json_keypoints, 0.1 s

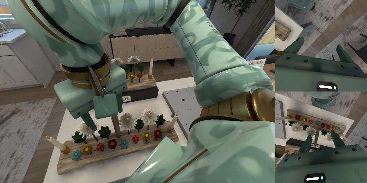R 267 -100 375, 0 0 -100, 0 100 0, 64. L 326 424 309, 0 0 -100, 0 100 0, 110. Base. Head -43 44. Camera 107 -56 604, 52 -49 -70, -68 -73 0
{"right": {"points": [266.4, -99.9, 495.4, 266.4, -141.8, 375.4, 266.8, -58.0, 375.3]}, "left": {"points": [326.4, 424.0, 429.0, 326.1, 488.8, 308.9, 326.2, 358.8, 309.1]}, "base": [0.0, 0.0, 0.000], "head": [-0.753, 0.773]}

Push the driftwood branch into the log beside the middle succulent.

{"done": true}
